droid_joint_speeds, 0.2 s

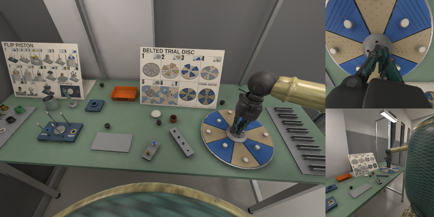R joints 101 53 76 122 -83 -83 -107, 599 -183 57, -9 1 -100, 9 100 0, 8. Torso joints 603. Base. Head 17 47. Camera 126 23 601, 66 20 -73, 29 -96 0

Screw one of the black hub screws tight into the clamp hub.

[-0.05, 0.00, 0.02, 0.00, -0.03, 0.17, 1.96, 1.00, 0.017, 0.000, 0.000, 0.00, 0.00, 0.00]
